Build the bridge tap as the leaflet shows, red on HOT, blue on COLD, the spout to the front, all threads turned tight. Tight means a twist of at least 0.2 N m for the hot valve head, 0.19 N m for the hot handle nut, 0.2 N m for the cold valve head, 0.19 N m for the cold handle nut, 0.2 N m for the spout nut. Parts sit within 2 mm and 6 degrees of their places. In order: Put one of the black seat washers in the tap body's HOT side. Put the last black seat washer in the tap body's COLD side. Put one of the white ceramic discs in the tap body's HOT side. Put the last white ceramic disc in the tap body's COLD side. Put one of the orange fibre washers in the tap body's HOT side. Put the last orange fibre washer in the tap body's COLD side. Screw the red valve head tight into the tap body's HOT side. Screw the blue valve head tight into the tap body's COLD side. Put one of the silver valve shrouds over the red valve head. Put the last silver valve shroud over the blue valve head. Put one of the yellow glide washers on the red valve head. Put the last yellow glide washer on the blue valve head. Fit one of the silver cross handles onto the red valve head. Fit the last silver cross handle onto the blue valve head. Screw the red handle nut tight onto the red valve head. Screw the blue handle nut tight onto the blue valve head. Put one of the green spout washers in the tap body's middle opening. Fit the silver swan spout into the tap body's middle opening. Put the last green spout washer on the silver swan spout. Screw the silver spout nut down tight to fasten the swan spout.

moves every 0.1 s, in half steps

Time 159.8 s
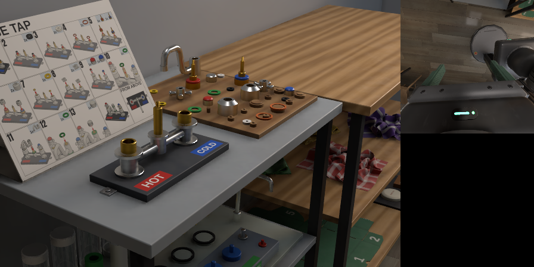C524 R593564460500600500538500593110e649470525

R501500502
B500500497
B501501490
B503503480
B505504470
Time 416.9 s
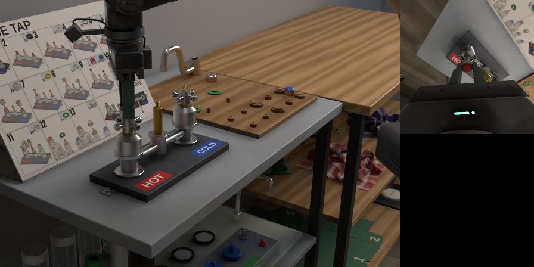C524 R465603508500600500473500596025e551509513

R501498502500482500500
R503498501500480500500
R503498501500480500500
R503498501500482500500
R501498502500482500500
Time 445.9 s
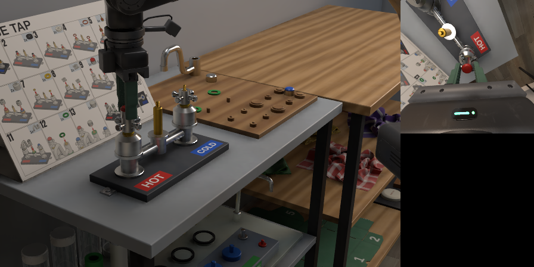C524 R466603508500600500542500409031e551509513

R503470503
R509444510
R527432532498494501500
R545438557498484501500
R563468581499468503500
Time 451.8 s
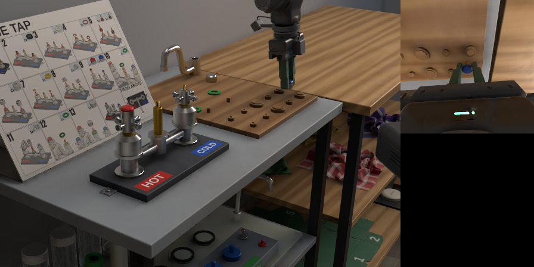C524 R555627621509599494554500584024e580495578

R450450440500484500500
R440454429500482500500
R439458427501482502500
R439460425499480503500
R439462425498480501500
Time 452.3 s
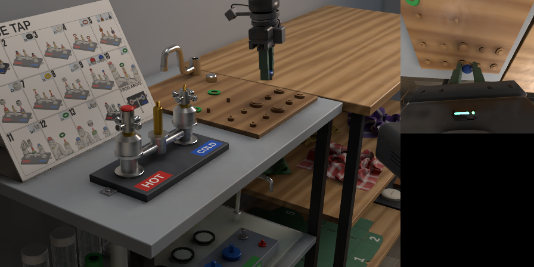C524 R538615601510599496538500592024e579489563

R439464425500480500500
R439466425500480500500
R436466423498480501500
R436466423498482501500
R439466425498482501500
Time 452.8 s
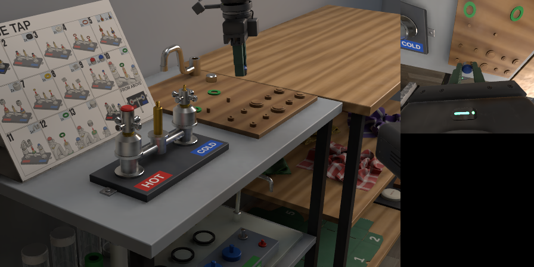C524 R520606580511599498521500598024e576487549

R439468425500480500500
R437468425500480500500
R436470423498480501500
R436472423499480503500
R436474423501480502500
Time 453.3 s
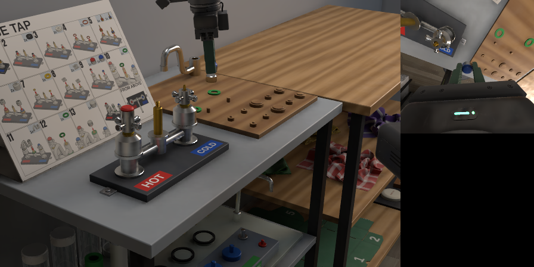C524 R503598559511599500502500600024e572488539

R439478425500482500500
R442486428498482501500
R457504449498488501500
R476516470500494500500
R490514488
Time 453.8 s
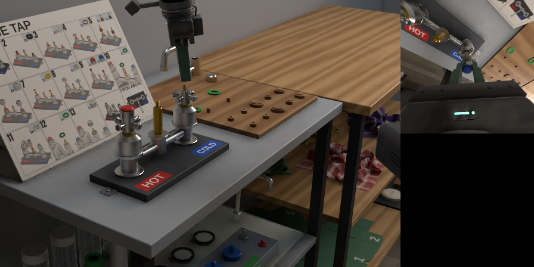C524 R491598545511599501490500600024e564494531

hold
hold
hold
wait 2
R503500503
hold
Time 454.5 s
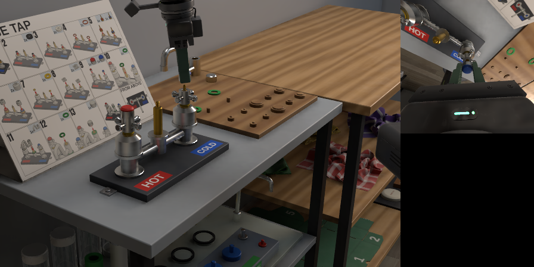C524 R491599545511599501491500600024e564494531

R503498501
hold
hold
R502502499
R500506500
R501512502
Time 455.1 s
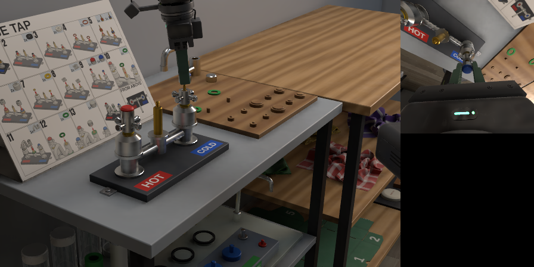C524 R491600545511599501491500600024e564494531

R503514501
R503514501499498503500
R502512499499504503500
R502508499500530500500
R502502499500554500500
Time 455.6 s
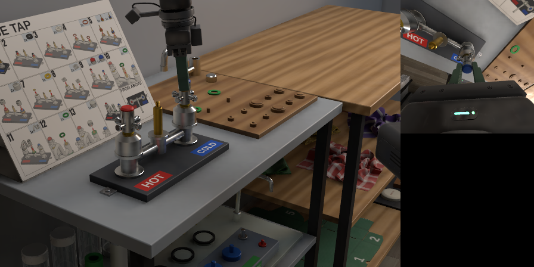C524 R491603545510599499505500600024e562495531

R503500501500566500500
R503500501500570500500
R503500501500570500500
R503500501500570500500
R503500501500570500500
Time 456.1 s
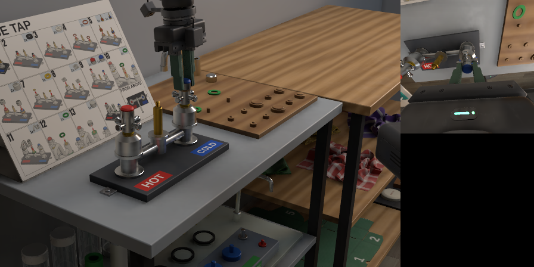C524 R491603545508599493565500576024e563495533

R503500501500564500510
R503500501500540500507
hold
hold
hold
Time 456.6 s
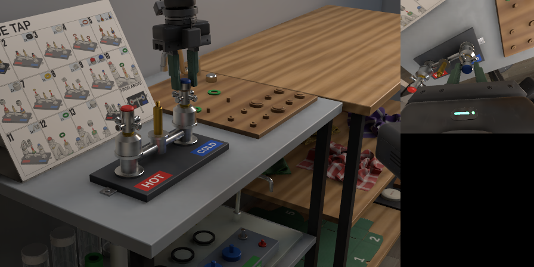C524 R491603546506599492581500558031e564494534

R502500499500500500500
hold
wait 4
R502498499501454502500
R502496499503406503500
R502496499503390503500
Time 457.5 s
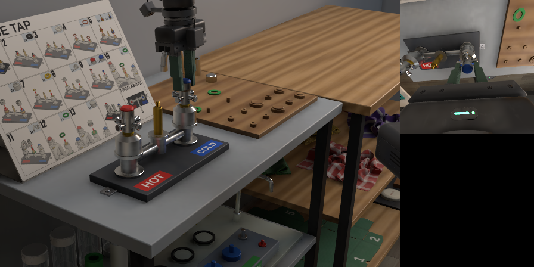C524 R491603545507600496548500588031e563494533

R503496501501390504500
R503498501501390504500
R503498501501388504500
R500498500499388503500
R500496500497390503500
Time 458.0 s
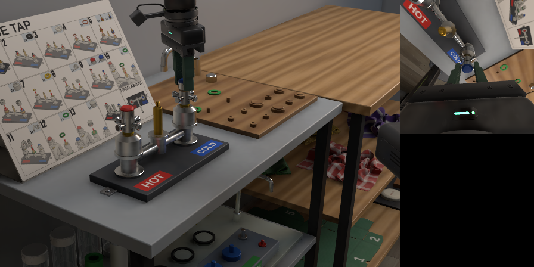C524 R491603545505600502457500590031e564494531

R503498501497390503500
R504498501497390503500
R502498499497388503500
R501498502496388501500
R503500501496390501500
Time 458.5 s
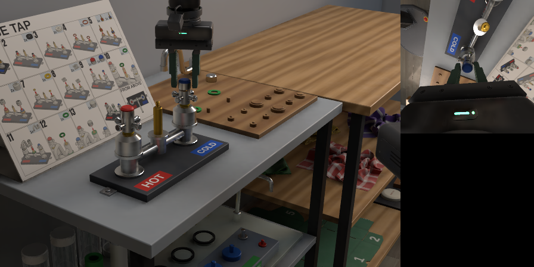C524 R491602546500600501400500498031e566492531

R503500501496398501469
R502498499498436501500
R500498500500476500500
hold
hold
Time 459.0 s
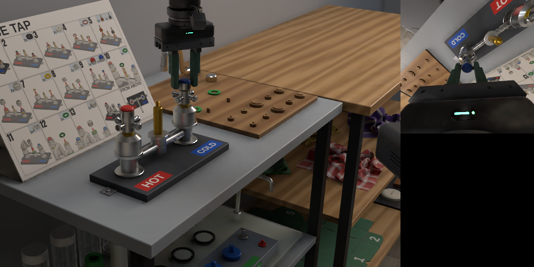C524 R490602545500600500409500459031e567492531

hold
hold
hold
R502498499500508500500
R502498499500550500500
R502498499498594501500
